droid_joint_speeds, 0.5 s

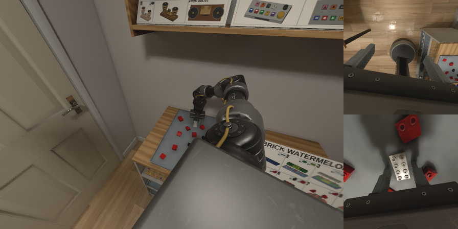R joints 61 82 -95 70 -56 8 147, 323 -717 20, 0 1 -100, -92 -40 0, 46. L joints 137 6 -134 68 -79 56 139, 585 185 483, 0 0 -100, 0 -100 0, 110. Torso joints 808. Base. Head -54 41. Camera 99 -69 692, 44 -61 -66, -81 -58 0

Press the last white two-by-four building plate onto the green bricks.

[0.00, -0.01, 0.00, -0.02, 0.00, 0.00, -0.01, 1.00, 0.00, 0.00, 0.00, 0.00, 0.00, 0.00, 0.00, 0.00, 0.000, 0.000, 0.000, 0.000, 0.00, 0.00]
